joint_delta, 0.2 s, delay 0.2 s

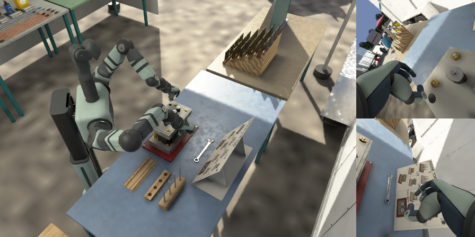R joints 143 43 52 117 57 0 -24, 502 -197 281, -1 1 -100, 99 10 -1, 15, tips 14 20 91, 15 58 92, 6 37 62, -9 33 55. L joints 146 -1 36 113 52 -11 42, 500 134 229, 0 0 -100, -80 -60 0, 15, tips 14 -20 91, 14 -58 91, 5 -37 63, -8 -34 55. Torso joints 723. Base. Camera 285 -1114 1428, 12 66 -74, 98 -20 -1

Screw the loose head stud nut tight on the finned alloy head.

R500500500500500500500499t500500500i500500500m500500500r500500499 L455420516399575381622499t499500499i500500501m500500500r500500499 B500500500
